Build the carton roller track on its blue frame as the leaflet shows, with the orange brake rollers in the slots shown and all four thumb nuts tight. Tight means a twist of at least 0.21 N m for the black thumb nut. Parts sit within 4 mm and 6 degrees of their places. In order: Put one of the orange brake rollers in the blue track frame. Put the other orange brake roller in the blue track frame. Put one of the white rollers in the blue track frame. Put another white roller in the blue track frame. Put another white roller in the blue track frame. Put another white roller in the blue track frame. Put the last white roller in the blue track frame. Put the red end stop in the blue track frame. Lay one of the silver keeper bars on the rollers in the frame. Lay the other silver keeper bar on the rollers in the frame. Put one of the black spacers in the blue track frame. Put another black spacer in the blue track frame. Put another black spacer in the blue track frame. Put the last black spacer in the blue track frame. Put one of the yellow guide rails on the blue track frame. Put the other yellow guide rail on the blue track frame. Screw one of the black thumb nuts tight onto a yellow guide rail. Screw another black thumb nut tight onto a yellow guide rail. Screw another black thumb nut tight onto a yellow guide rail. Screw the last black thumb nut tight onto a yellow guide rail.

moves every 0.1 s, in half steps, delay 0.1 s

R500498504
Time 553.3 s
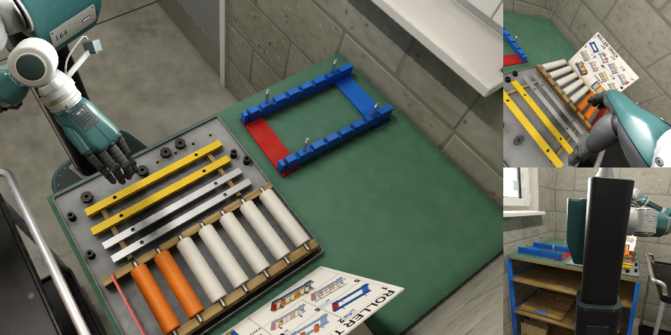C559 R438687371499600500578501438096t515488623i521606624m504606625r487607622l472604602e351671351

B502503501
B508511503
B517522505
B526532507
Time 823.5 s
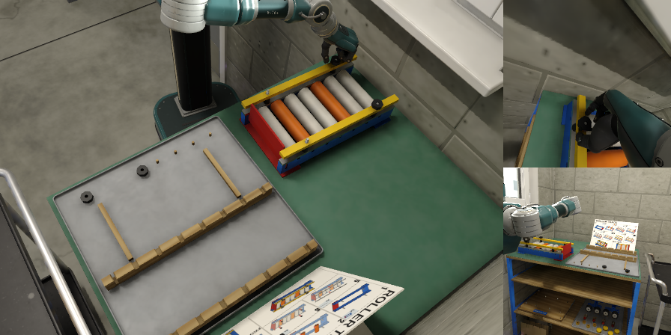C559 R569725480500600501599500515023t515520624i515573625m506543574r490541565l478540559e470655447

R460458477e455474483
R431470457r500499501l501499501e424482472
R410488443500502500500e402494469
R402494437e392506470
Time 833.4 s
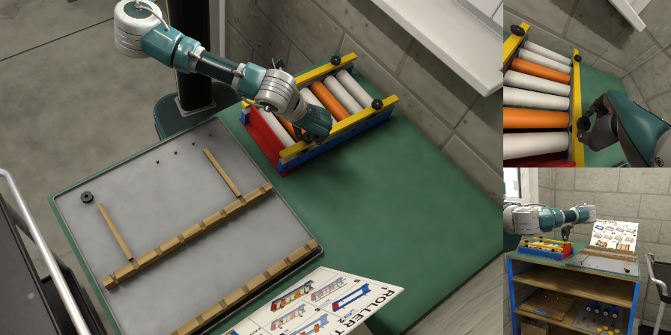C559 R546724411500600501600500508013t516526624i515564625m506545563r490543556l478541551e447665438

R500506504
hold
hold
hold
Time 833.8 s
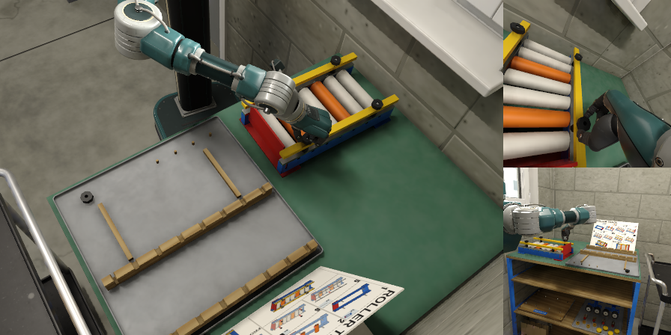C559 R545725411500600501600500508013t516526624i515564625m506545563r490543556l478541551e446666438

R502498504500528502500e496466504
R500498506500558502500
R500498506500572502500e505412516
R500500506500572500500
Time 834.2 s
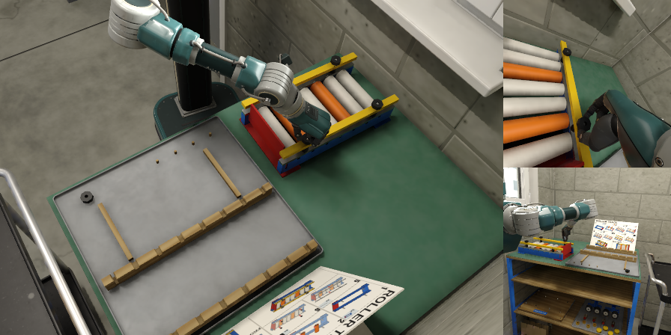C559 R545725411500600501595501469013t514526624i515564625m506545563r490543556l478541551e446654440

R501500508500570502500
R499500508500566502500t503512498i501489497e548434534
R502500506500546502500t502504499i501495499e529472518
R500500504t501499500i500499500
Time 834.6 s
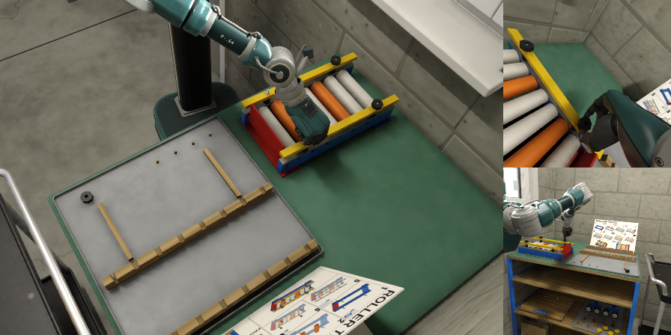C559 R545724411500600501577500436013t513527624i515565625m506545563r490543556l478541551e453640446

R494500496500502500500t501498500i501500500e489520489
R487500485t501498500i500501500e475536480
R494500477500498500500t500497500i500502500e479542480
R514500479500496500500e505540486
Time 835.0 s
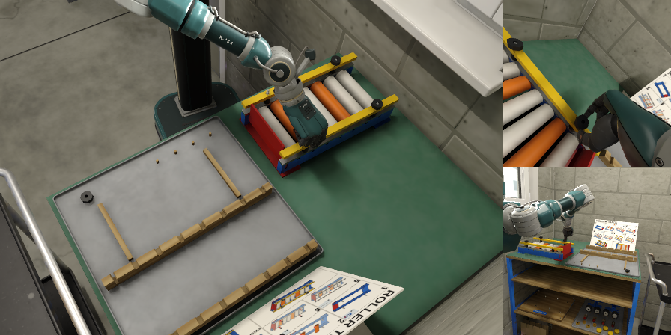C559 R544724408500600501577500436016t514524624i515567626m506545563r490543556l478541551e449645443

R529500508498494502500t500499500i500503499m500499504r500498504l500500502
R535500543498492502500i500503500m500500506r500499504l500499503
R510498557500492500500t504503500m500499506
R480498551500492498500t508506500r500500502
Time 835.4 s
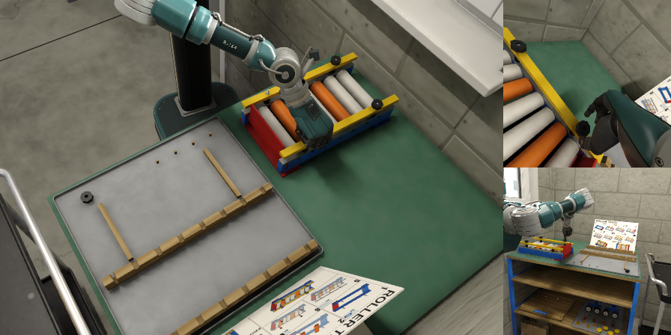C559 R548725413499600501580501440022t512520624i515570625m506544568r490542559l478541554e452646443

R459500509500494500500t504504500m500500502r500500502l500500502
R464500467500492500500t501501501m500500502l500500503
R494500449500492500500t500499500m500500503r500500502e497526492
R523502454500494500500r500500502
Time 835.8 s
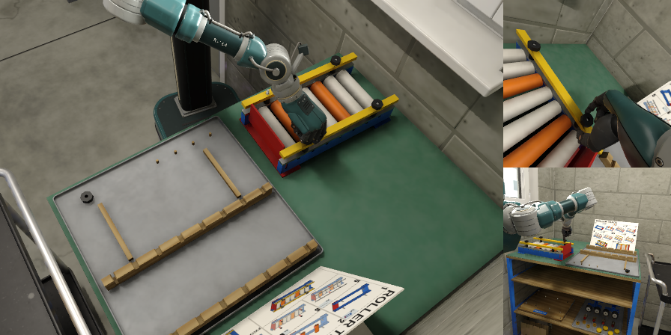C559 R543725409500600501583501444020t515524624i515573626m506543571r490542562l478540556e446647441

R540500499500494500500i499497499l501500501
R535498541500494500500m500500501r500500502
R506496557498492500500m500500501l500500501
R474498548498492500500t506506500i500501500r500499501l500499501
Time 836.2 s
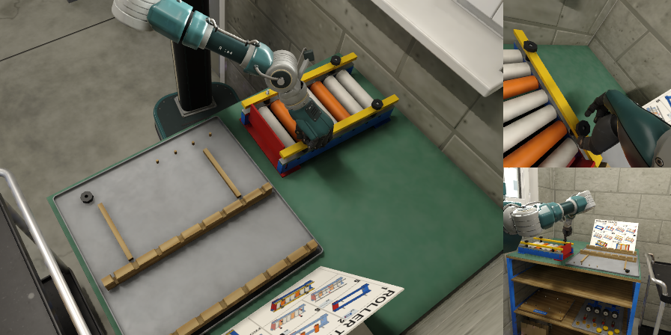C559 R547725414499600500586501449021t514521624i515570625m506543573r490542564l478540558e450648442

R460500505500494500500r500499501e460494495
R469500464500494500500t500501500m500500501r500499501
R500502448500494500500r500499501l501500501
R529502458500494500500i499494499
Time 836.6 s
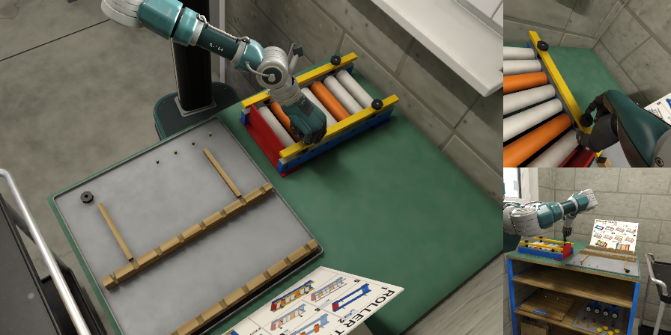C559 R544725408500600501589500454020t515523624i515572625m506543574r490540565l479539559e445650440

R542500503500492500500i500497500r500500501
R531498544500494500500
R500496558500494500500e494480504
R471498546500492500500t507507500e466476502
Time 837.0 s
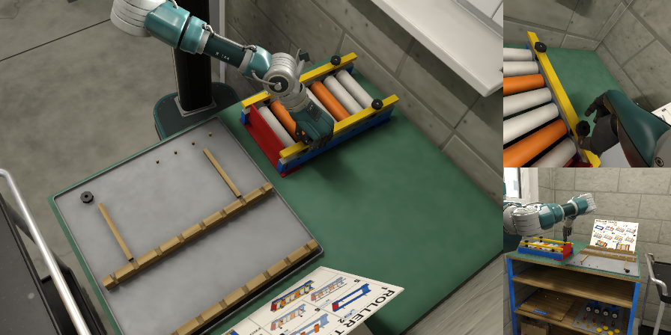C559 R547725413499600501591501458022t513520624i515571625m507543574r490540566l479540559e448650441

R460498499500494500500t503504500
R471500460500494500500t501501500
R506502448500494500500
R533502462500494500500t499499500
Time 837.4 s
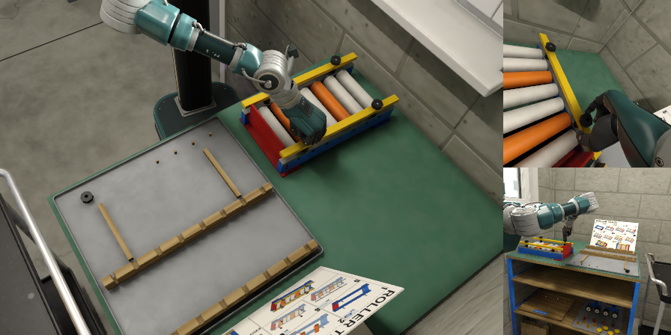C559 R543725409500600501593501462019t516524624i515572626m507543574r490540566l479540559e444653440

R541500509500492500500
R527498548498492500500
R494496556498492500500e486478503
R465498542500494500500t507507500
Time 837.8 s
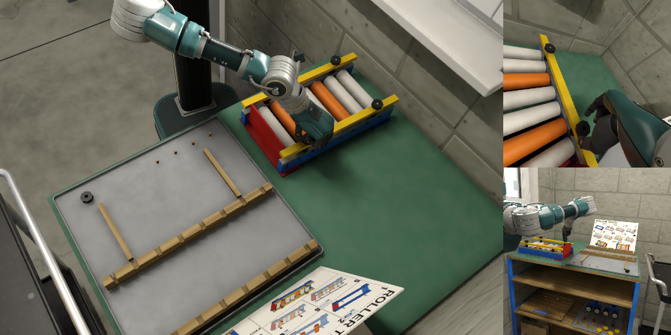C559 R546725414499600500595501468021t514521624i515571625m507543574r490540566l479540559e447653440

R460498497500494500500t503504500
R477500456500494500500t501501500
R512502449500494500500
R537502467500494500500t499499500
